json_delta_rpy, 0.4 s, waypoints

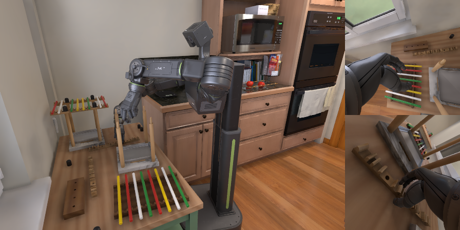R 571 -107 18, 24 7 -97, -27 96 0, 37, tips 13 14 104, 20 64 106, 6 64 105, -8 33 55, -18 33 50. L 458 290 330, -12 -37 -92, -68 -65 35, 34, tips 13 -16 105, 20 -63 105, 5 -62 105, -8 -34 55, -18 -33 50. Base. Camera 416 1066 614, -16 -92 -35, -98 17 -2

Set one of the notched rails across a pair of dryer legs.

{"right": {"position": {"x": -0.2, "y": 0.1, "z": -4.2}, "rotation": {"roll": 0.0, "pitch": -0.1, "yaw": 0.0}, "grip": 0.38, "thumb": {"thumb_x": 0.0, "thumb_y": 5.0, "thumb_z": 0.0}, "index": {"index_x": -0.1, "index_y": -6.2, "index_z": -0.1}, "middle": {"middle_x": 0.0, "middle_y": -5.0, "middle_z": 0.0}, "ring": {"ring_x": 0.0, "ring_y": 0.0, "ring_z": -0.9}, "little": {"little_x": 0.3, "little_y": 0.0, "little_z": -0.6}}, "left": {"position": {"x": -0.1, "y": 0.4, "z": 0.1}, "grip": 0.43, "thumb": {"thumb_x": 0.7, "thumb_y": 0.4, "thumb_z": -0.2}, "middle": {"middle_x": 0.0, "middle_y": -0.1, "middle_z": 0.0}, "ring": {"ring_x": 0.0, "ring_y": 0.0, "ring_z": 0.1}, "little": {"little_x": 0.1, "little_y": 0.0, "little_z": -0.3}}, "base": {"forward": 0.1, "left": 0.0, "turn_left": 0.0}}
